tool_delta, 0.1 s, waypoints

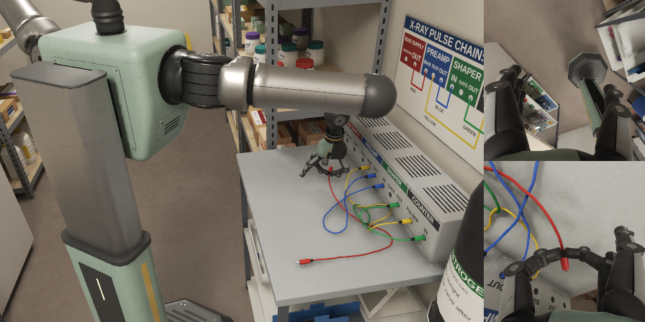R 255 747 1069, -2 100 10, -93 -5 36, 1, tips 0 -12 129, 23 82 143, 0 6 130, -23 78 145. L -466 493 1344, 0 100 0, 88 0 -47, 126, tips 0 76 145, 23 -74 147, 0 -74 147, -23 -74 147. Camera 819, -2 54 84, 100 4 0

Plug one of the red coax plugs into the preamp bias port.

R480500501502498522499t500505497i500498501m500492496r500500500 L501500500500500498500
